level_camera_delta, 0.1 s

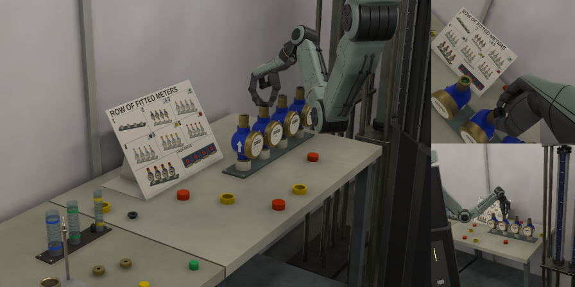R 169 726 2249, -1 100 2, -91 -1 42, 21, tips 20 34 149, 31 74 150, 8 74 150, -14 52 67. Base. Camera 941, 0 37 93, 100 0 0

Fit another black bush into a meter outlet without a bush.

R500505500500500500485t501510498i499495499m500497498r500500500 B500500500
